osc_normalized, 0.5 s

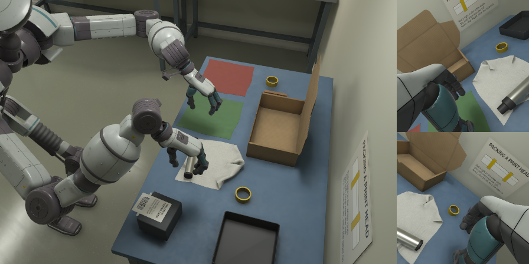R 859 -171 1042, -6 -2 -100, 99 11 -6, 50, tips 21 23 153, 30 93 154, 5 93 155. L 817 162 991, 0 -1 -100, -100 6 0, 62, tips 21 -17 153, 30 -99 155, 6 -99 155. Base. Camera 1096 -807 1939, -20 65 -74, 96 29 0

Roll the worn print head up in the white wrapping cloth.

[0.000, 0.000, 0.000, 0.000, 0.000, 0.000, 0.16, 0.000, 0.000, 0.000, 0.000, 0.000, 0.000, 0.000, 0.000, 0.000, 0.023, -0.575, -0.174, -0.005, 0.004, 0.172, -0.04, 0.000, 0.000, 0.000, 0.000, 0.000, 0.000, 0.000, 0.000, 0.000, 0.000, 0.000, 0.000]
